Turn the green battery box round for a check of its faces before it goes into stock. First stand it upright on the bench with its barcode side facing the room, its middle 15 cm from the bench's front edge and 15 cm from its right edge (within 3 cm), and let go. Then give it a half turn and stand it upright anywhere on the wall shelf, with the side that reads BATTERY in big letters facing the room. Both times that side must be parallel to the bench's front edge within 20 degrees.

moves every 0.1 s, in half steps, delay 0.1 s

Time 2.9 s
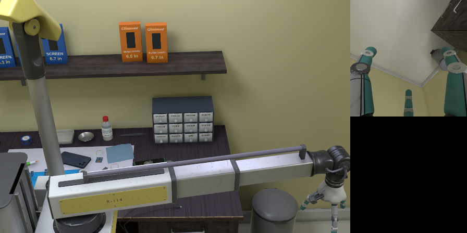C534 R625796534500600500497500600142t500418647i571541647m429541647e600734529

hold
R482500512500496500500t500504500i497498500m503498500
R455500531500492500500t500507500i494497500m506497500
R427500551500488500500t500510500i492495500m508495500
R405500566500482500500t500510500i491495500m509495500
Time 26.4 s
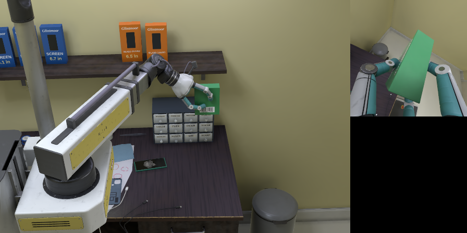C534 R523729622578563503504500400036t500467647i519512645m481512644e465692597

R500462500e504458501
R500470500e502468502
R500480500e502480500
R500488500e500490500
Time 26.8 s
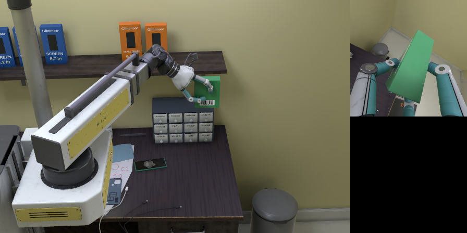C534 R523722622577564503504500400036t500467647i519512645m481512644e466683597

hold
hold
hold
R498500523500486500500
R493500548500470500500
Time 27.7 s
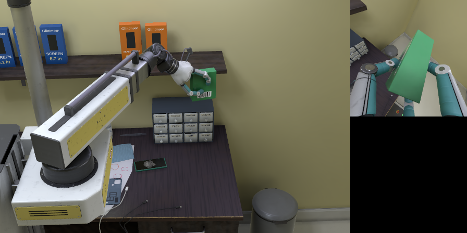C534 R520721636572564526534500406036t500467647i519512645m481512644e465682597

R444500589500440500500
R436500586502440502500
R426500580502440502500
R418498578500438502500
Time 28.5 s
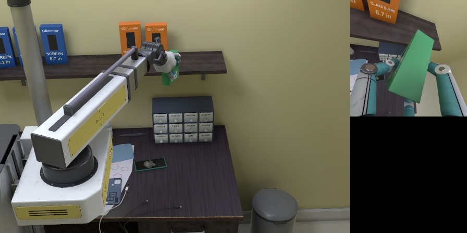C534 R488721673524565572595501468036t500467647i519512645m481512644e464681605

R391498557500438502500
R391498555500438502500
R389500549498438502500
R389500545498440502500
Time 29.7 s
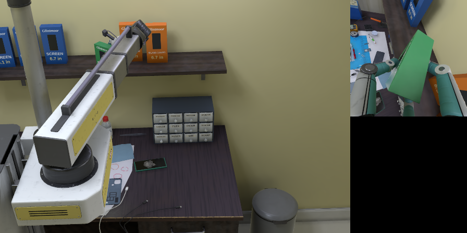C534 R418722703434565539552502585036t500467647i519512645m481512644e453682654

R438498547500448502500
R452500544500454502500
R465500538500464500500
R477500529498474500500
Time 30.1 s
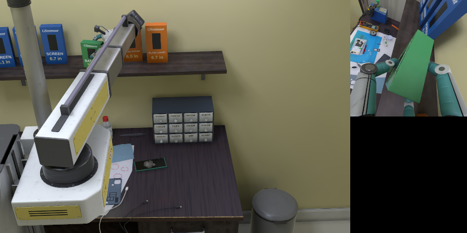C534 R403722712424565510515502599036t500467647i519512645m481512644e447682681

R489498515498486500500
hold
hold
hold
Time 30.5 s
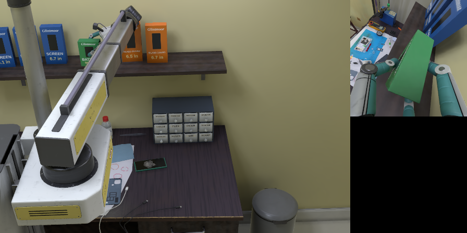C534 R400722716424565500503503600036t500467647i519512645m481512644e445682691

hold
R500504500
R500516500e500516500
R500528500e500528500
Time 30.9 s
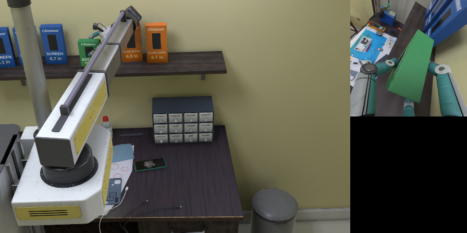C534 R400722716424565500503503600036t500467647i519512645m481512644e445682691

R500530500e500530500
R500518500e500518500
hold
hold
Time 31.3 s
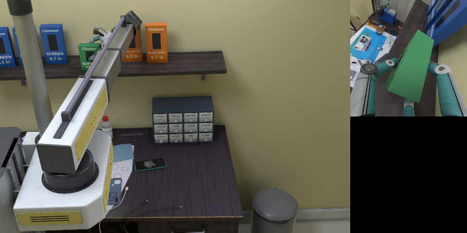C534 R400727716424565500503503600036t500467647i520512645m481512644e445687691

hold
hold
Ri498492498m500493499
Rt500508498i499496499m500496500
R500500500t500499500i500499500m500499500
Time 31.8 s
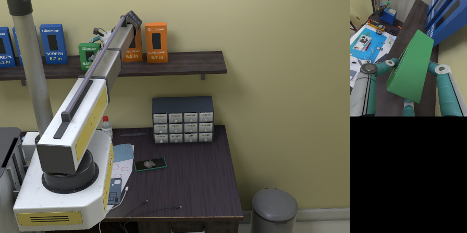C534 R400727716424565500503503600037t500467647i519513645m481512645e445687691

R500500502i501500500m499500500
hold
Rt500500499i502500500
Ri503500500m498501500
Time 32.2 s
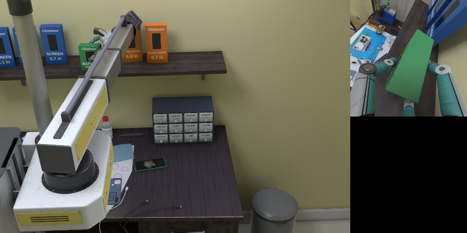C534 R400727716424565500503503600039t500464647i520513645m480513645e445687691

R496496501501500504500t500496499i507503500m493503500
R492490500501500506500t500492500i515507501m485507501
R488484500500500510500t500488500i516508501m484508501
R482474500501500514500t500489500i514508501m485508501
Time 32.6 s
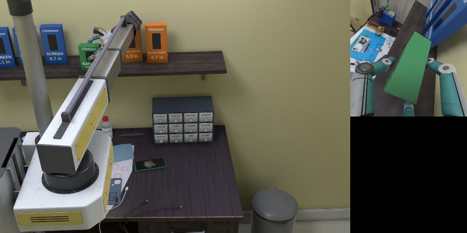C534 R399726716422562501503503600056t500459646i529517645m471517645e445687691

R474462503501500524500t500490500i512507501m488507501
R469446506500500531500t500493500i509505501m491505501
R467436507501502535500t500497500
R468432504501502536500
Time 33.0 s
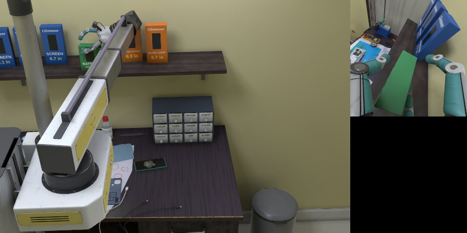C534 R393716717412547501503503600086t500447646i543525647m457525647e445687692

R474432503501502536500t500501500
R480430500501502536500
R483430487503500536500
R484432471503500534500
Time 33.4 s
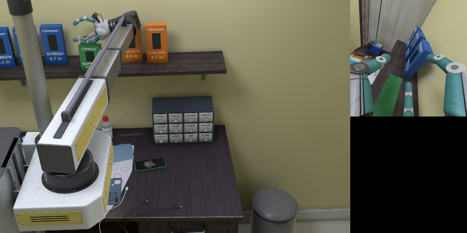C534 R387701717403522502503503600088t500447646i545526647m456526647e445687691

R485444444502502528500
R485462417500502520500
R485478403
R487490403501500504500
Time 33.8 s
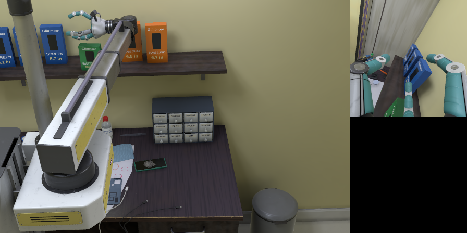C534 R384690704400504503504503600088t500447646i545526647m456526647e443687679

R489496413
R491500424
R492502440
R493502456
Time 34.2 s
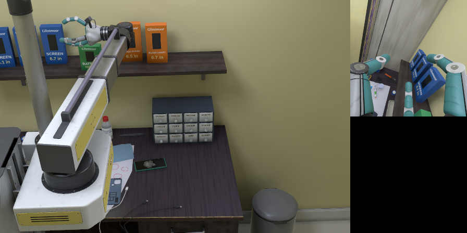C534 R381689685400504504504503600088t500447646i545526647m456526647e441687660

R496500478
R499500494
hold
hold
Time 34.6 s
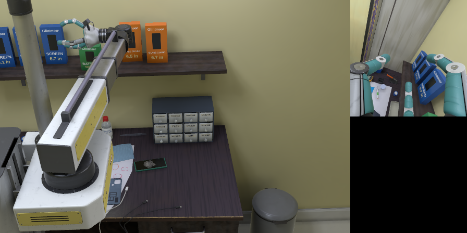C534 R381689681400504503504503600088t500447646i545526647m456526647e440687654

hold
hold
hold
hold
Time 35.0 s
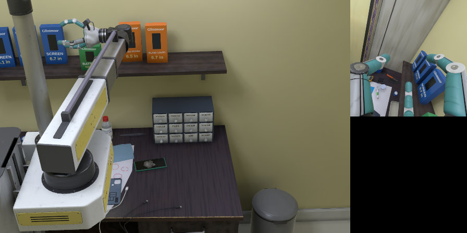C534 R381689681400504503503503600088t500447646i545526647m456526647e440687655

hold
hold
hold
